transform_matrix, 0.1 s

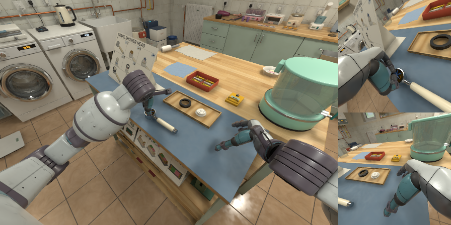R 614 -46 81, 19 61 -77, 95 -30 0, 85, tips 21 -14 152, 22 129 153, 9 54 93. L 648 330 38, 0 0 -100, -80 -60 0, 0, tips 24 -42 133, 27 -69 136, 9 -54 86. Base. Head 24 44. Camera 232 33 514, 65 29 -70, 40 -91 0
right matrix: 0.232 0.954 0.191 0.614 0.733 -0.300 0.610 -0.046 0.639 -0.001 -0.769 0.081; gripper: 0.085; thumb: 0.021 -0.014 0.152; index: 0.022 0.129 0.153; middle: 0.009 0.054 0.093
left matrix: 0.604 -0.797 0.002 0.648 -0.797 -0.604 -0.002 0.330 0.003 -0.001 -1.000 0.038; gripper: 0.000; thumb: 0.024 -0.042 0.133; index: 0.027 -0.069 0.136; middle: 0.009 -0.054 0.086
base: 0.000 0.000 0.000
head: 0.417 0.775

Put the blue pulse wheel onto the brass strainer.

right matrix: 0.232 0.954 0.191 0.614 0.733 -0.300 0.610 -0.046 0.639 -0.002 -0.769 0.080; index: 0.023 0.130 0.153; middle: 0.008 0.054 0.094
left matrix: 0.605 -0.797 0.003 0.648 -0.797 -0.605 -0.001 0.330 0.003 -0.002 -1.000 0.030; thumb: 0.024 -0.045 0.132; index: 0.027 -0.068 0.135; middle: 0.008 -0.054 0.086
head: 0.416 0.775
